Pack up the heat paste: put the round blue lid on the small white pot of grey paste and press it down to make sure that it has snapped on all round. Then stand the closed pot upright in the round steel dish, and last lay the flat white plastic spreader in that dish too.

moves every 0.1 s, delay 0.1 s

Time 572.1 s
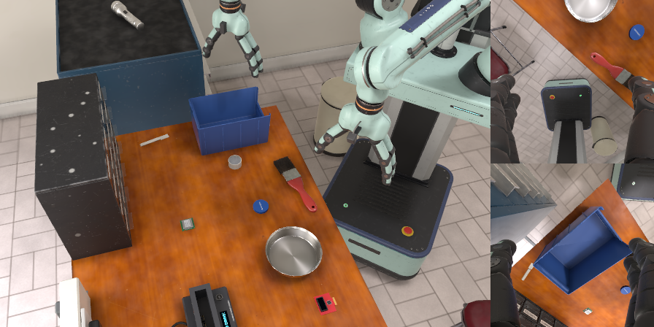C549 R492716541500600500587500451152t500408677i515590678m485590678e553592578 L570714434500600500413500549152t500592677i515409678m485409678e642610473

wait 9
R501500498
R502503491500503500500t500504500i500497500m500497500 L501500500
R504507482500507500500t500507500i500493500m500493500
R507510472500510500500t500510500i500490500m500490500 L503500499
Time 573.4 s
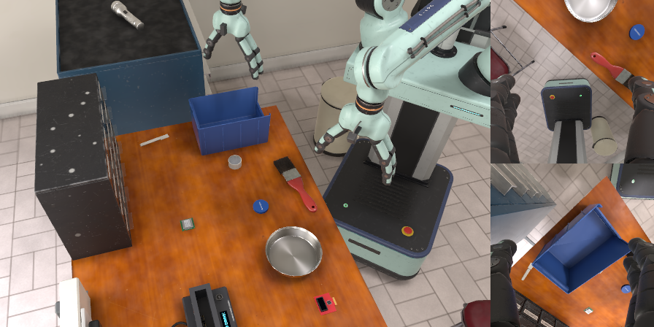C549 R493717538500600500586500449152t500410677i515588678m485588678e552592577 L570714434500600500413500549152t500592677i515409678m485409678e642610473

R509512465500512500500t500510500i500489500m500489500 L504500498
R509514462500513500500t500509500i500490500m500490500 L506500498
R509514461500513500500t500508500i500489500m500489500 L506500498
R509513462500513500500t500506499i500490499m500490499 L507500498
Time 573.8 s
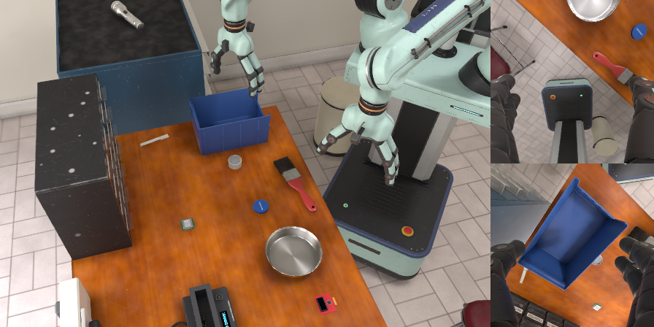C549 R496722523500600500575500434130t500423677i515575679m485575679e547595570 L572714434500600500413500549152t500592677i515409678m485409678e643610473

R509513463500513500500t500506499i500490499m500490499 L509499497
R509513464499513500500t500506500i500490500m500490500 L510499496
R509513465499513501500t500507500i500489500m500489500 L510500497
R508512466499513501500t500508500i500488500m500488500 L511500497
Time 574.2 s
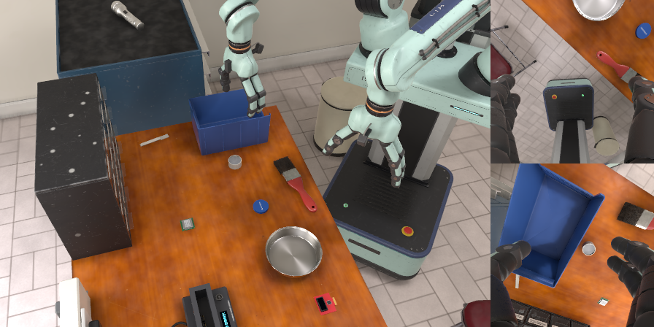C549 R500729506500600500559500419107t500431677i515561678m485561678e542600558 L576714432500600500413500549152t500592677i515409678m485409678e646608472

R508512466500513500500t500509500i500488500m500488500 L512499496
R508511467500513500500t500509500i500488499m500488499 L513500496
R508511468499513500500t500509500i500488494m500488494 L513500496
R508511469499513500500t500509500i500488488m500488488 L514500496
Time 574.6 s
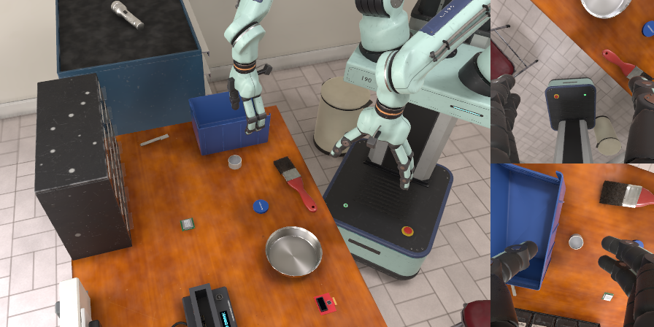C549 R503734491500600500542500409082t500442677i515546676m485546676e540605547 L581714430500600500413500549152t500592677i515409678m485409678e650605472

R508511470500513500500t500509500i500489485m500489485 L514499495
R507511470500513500500t500509498i500496493m500496493 L515500495
R507510471499513501500t500510493i500497493m500497493 L515500495
R507510472499513501500t500511487 L515500496
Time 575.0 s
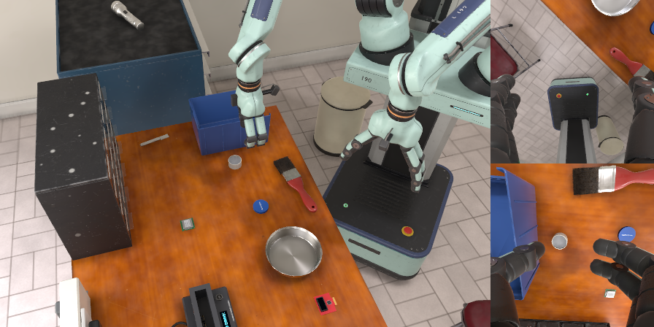C549 R506738480501600500526500403062t500451676i515536664m485536664e540609539 L587714429500600500413500549152t500592677i515409678m485409678e653603471

R507510473500513500500t500511484 L515500496
R506510473500513500500t500509494i500497498m500497498 L515500495
R506509474500513500500t500498501i500500499m500500499 L515500495
R506509475499513501500t500499499 L515500495
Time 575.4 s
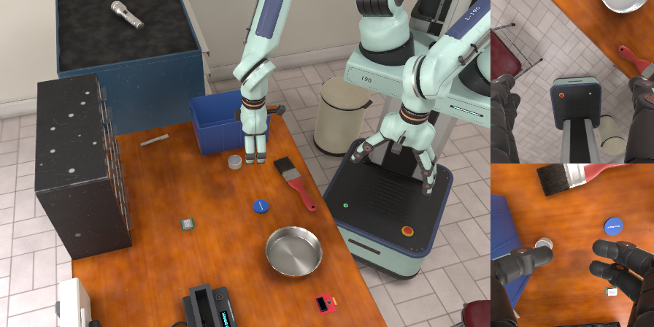C549 R509742469500600501506501400047t500464662i515534660m485534660e540614528 L593714427500600500413500549152t500592677i515409678m485409678e657601470

R506509476499513501500t500501498i500499500m500499500 L514499495
R506510477499513500500t500505498i500496499m500496499 L514499496
R504511479500513500500t500501497i500501500m500501500 L515500496
R504512481500513500500 L514500495
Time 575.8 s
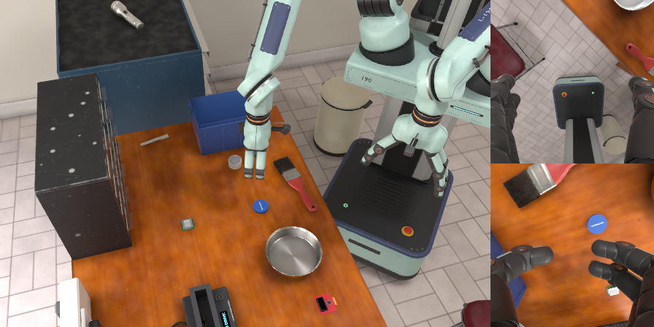C549 R511746458500600500487500401044t500465661i515532659m485532659e542619520 L599714425500600500413500549152t500592677i515409678m485409678e661599469

R505513482500513500500i500503501m500503501 L514500495
R505513483499511500500 L513500496
R503514485499508501500 L512500497
R502515488499504501500 L511500497
